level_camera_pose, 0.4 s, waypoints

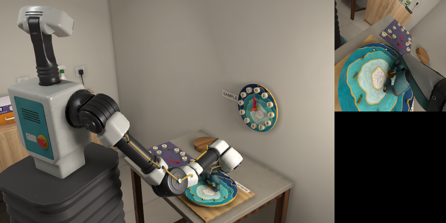R 160 895 1159, 0 100 0, -55 0 83, 17, tips 17 24 106, 17 70 107, 7 43 74, -10 40 66, -21 39 59. Base. Camera 1729, -1 41 91, 100 4 0
R540724540500600500445500583017t500500500i500500500m500500500r500500500l500500500 B500500500

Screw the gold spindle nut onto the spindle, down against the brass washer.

R540724540500600500414500550018
